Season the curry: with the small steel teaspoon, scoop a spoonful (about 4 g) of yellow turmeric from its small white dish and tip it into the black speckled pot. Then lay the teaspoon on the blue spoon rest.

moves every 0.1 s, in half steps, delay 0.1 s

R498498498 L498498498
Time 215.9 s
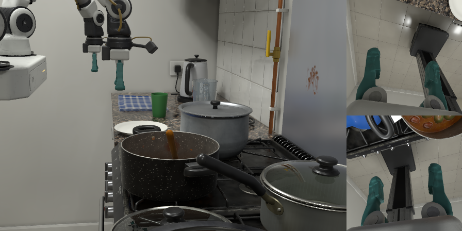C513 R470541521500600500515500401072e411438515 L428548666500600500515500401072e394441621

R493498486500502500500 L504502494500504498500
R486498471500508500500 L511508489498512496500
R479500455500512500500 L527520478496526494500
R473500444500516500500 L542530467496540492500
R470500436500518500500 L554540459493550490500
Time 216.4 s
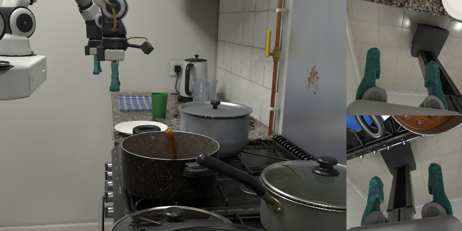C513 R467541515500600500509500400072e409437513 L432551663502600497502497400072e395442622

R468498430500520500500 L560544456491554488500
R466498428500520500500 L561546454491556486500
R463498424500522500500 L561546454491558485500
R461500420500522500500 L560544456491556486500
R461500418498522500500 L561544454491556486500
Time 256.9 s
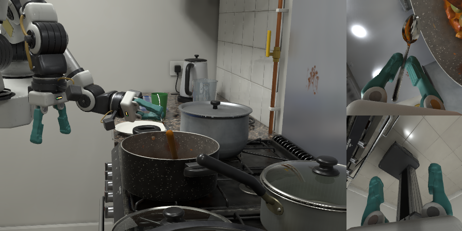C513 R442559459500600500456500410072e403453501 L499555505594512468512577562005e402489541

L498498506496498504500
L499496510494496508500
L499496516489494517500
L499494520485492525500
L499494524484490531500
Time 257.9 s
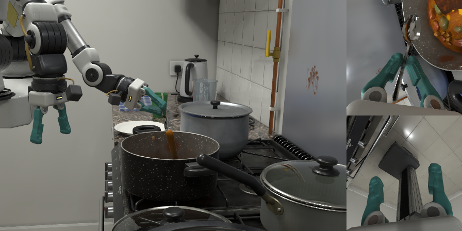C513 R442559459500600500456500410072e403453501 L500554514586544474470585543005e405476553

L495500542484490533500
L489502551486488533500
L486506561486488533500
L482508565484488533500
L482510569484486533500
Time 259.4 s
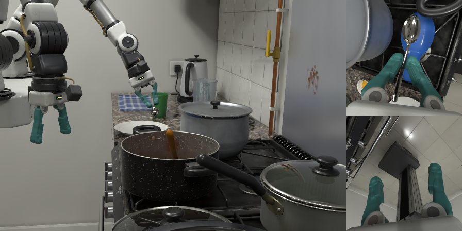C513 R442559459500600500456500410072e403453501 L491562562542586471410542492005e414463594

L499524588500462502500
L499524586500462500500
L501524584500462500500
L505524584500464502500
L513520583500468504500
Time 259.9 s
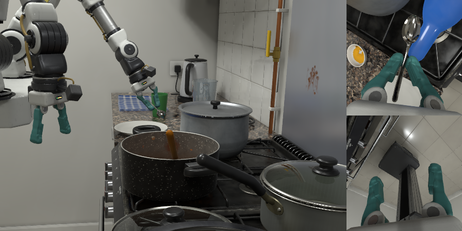C513 R442559459500600500456500410072e403453501 L492568584548586485416540462005e416464599

L523516585499474510500e528520492
L533514588495482518500
L543510588493488522500
L543506584493492522500
L532502564495496518500
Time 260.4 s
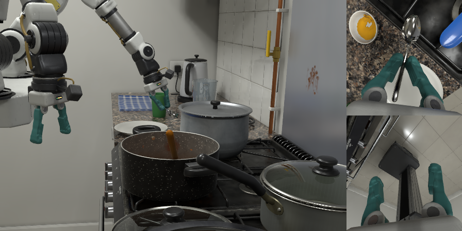C513 R442559459500600500456500410072e403453501 L501573607537592490420526446005e423471599

L518502541497498512500
L507500520
L500498506500498500500
hold
hold
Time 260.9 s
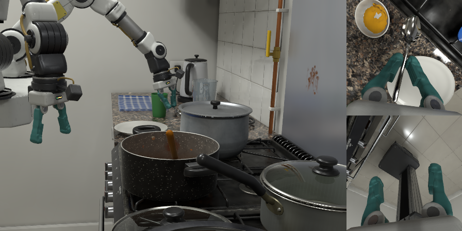C513 R442559459500600500456500410072e403453501 L505573614530595489419519444005e429477602

hold
hold
L498498502498496502500
L498500502496490504500
L500502502492482506500
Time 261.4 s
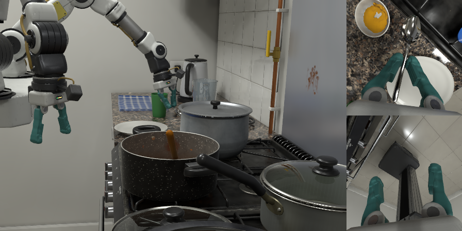C513 R442559459500600500456500410072e403453501 L505573615529595489421517441005e429478601

L500504504488474509500
L500506504486468509500
L500506504485466509500
L502504504485466509500
L502506504485468509500
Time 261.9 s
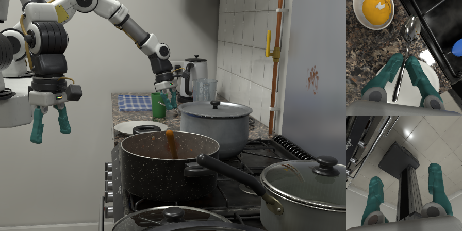C513 R442559459500600500456500410072e403453501 L506575615524596485440503420005e432481601

L504506502484468507500
L504506502482466507500
L504504502482466505500
L504504504482466505500
L506504502482466505500
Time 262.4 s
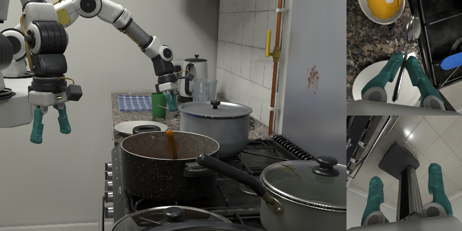C513 R442559459500600500456500410072e403453501 L508577616524595478464488408005e434484603

L508504500480468503500
L508506500480468501500e506514506
L508506502482466501500
L510504499482466501500
L510504499482466499500
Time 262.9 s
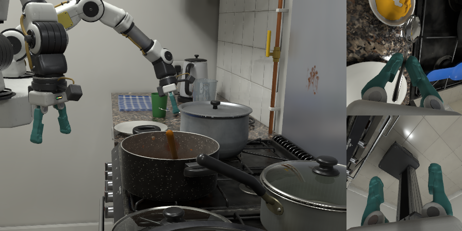C513 R442559459500600500456500410072e403453501 L510579616529591471493471404005e435487605

L512506501480466497500
L512506501480468497500
L514504499482468497500
L514504499482466495500
L514504497482466495500
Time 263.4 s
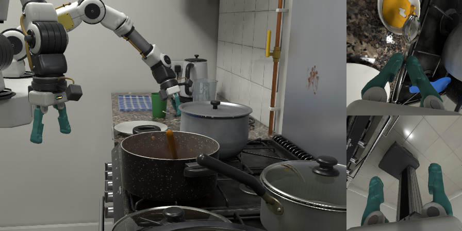C513 R442559459500600500456500410072e403453501 L515581615541584465524454415005e436489608

L514504499482468495500
L516502495480470497500
L516500495478470499500
L515494491476472503500
L515492487474472504500
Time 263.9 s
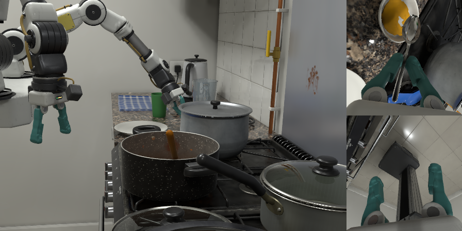C513 R442559459500600500456500410072e403453501 L519581614551578463545439435005e436491611

L515492485472472504500
L515494487474472504500
L515494489474472502500
L515492489474472502500
L515492491476472501500
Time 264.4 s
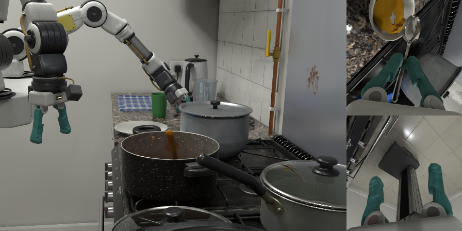C513 R442559459500600500456500410072e403453501 L524580610559570459561429465005e436493612

L517492491476472499500
L516494493476472499500
L514494493478474499500e502506500
L510496493484480499500
L506496496490486499500
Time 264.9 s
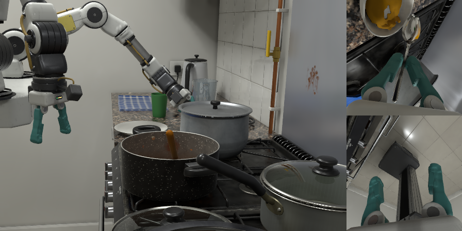C513 R442559459500600500456500410072e403453501 L528579608567563461566425493005e436494613

hold
hold
L498498500
hold
hold
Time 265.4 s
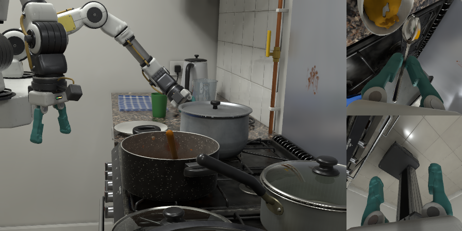C513 R442559459500600500456500410072e403453501 L529579608569561462566425498005e436494613

L498502500
L498508500498498498500
L498516502494496496500
L498522502492494496500
L496524504492494496500
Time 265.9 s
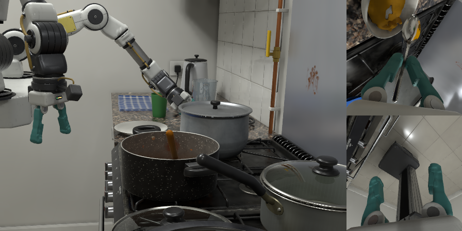C513 R442559459500600500456500410072e403453501 L529582608571559462565424501005e437496614

L496524504494494496500
L494518504496496496500
L492512508
L491506511502502502500
L489504513504506504500
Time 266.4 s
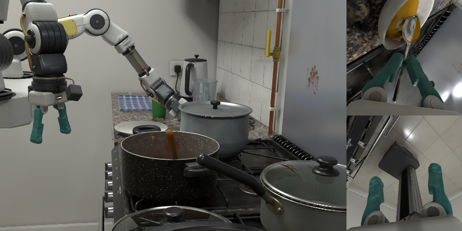C513 R442559459500600500456500410072e403453501 L528587610573556462563423506005e437500617

L487502513508508506500
L487500511515510509500
L486500509519514511500
L486500509521518511500
L486502509521522511500
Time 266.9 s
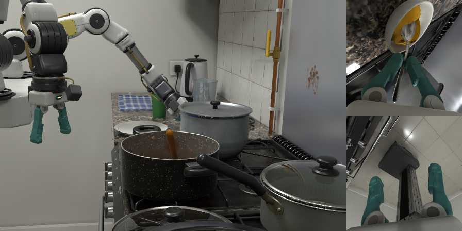C513 R442559459500600500456500410072e403453501 L525588613564567462568428488005e438499615

L488502509523526511500
L488502507523528511500
L488502507523528509500
L488502509522530505500
L488502509520532503500
